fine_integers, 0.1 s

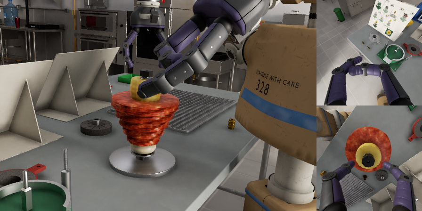R 397 -200 1139, 0 0 -100, 99 -16 0, 70, tips 0 -44 146, 0 42 146. L 575 317 1202, 75 -6 -66, -7 -100 1, 0, tips 0 -29 105, 0 -25 146. Base. Camera 679 622 1267, -35 -89 -27, -93 35 6
39715,-20025,113895,-23906,-20365,62,7000,0,-4418,14575,0,4242,14638,57520,31720,120228,28252,-1009,12855,0,0,-2859,10498,0,-2544,14588,0,0,0

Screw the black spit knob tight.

39659,-19989,117032,-23914,-20384,90,7064,0,-4366,14591,0,4386,14614,57485,31700,120253,28243,-1010,12857,0,0,-2897,10415,0,-2493,14619,-5,2,-1
